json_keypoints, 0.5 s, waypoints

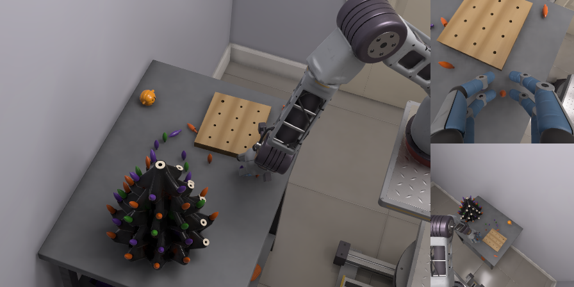R 708 189 40, 24 -44 -86, -87 -49 1, 24, tips 18 -20 147, 18 20 147, -18 20 146, -18 -20 146. Camera 486 1271 1545, 18 -58 -79, -93 -35 4
{"arm": {"points": [679.4, 242.1, 143.5, 727.3, 200.0, 39.6, 689.3, 178.6, 39.9], "thumb": [18.4, -20.0, 146.9], "index": [18.4, 19.6, 146.6], "middle": [-18.4, 19.8, 146.4], "ring": [-18.4, -19.8, 146.3]}}

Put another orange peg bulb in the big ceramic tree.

{"arm": {"points": [680.1, 241.2, 142.0, 723.2, 197.0, 37.7, 693.7, 180.9, 37.8], "thumb": [18.4, -14.0, 146.9], "index": [18.4, 14.6, 146.6], "middle": [-18.4, 14.8, 146.4], "ring": [-18.4, -15.8, 146.3]}}
